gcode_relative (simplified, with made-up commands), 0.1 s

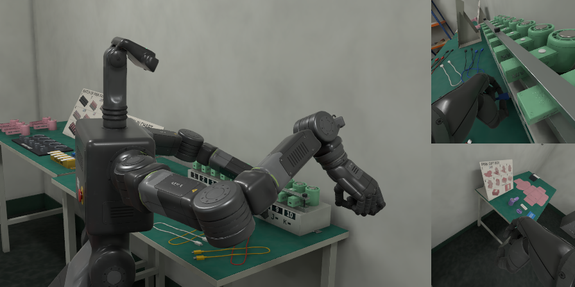R 469 -433 324, 15 26 -96, 65 -76 -10, 14, tips 17 27 106, 17 67 108, 6 44 75, -10 40 66, -22 39 60. L 571 299 23, 37 15 -91, 32 -95 -3, 2, tips 16 -37 104, 18 -63 108, 6 -46 62, -11 -43 56, -22 -42 51. Base. Camera -223 -1428 776, 32 91 -25, 94 -33 1

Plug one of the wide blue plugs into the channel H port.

T2 G91 G1 X1.7 Y1.0 Z0.2 A0.0 B0.1 C0.7 S0.0
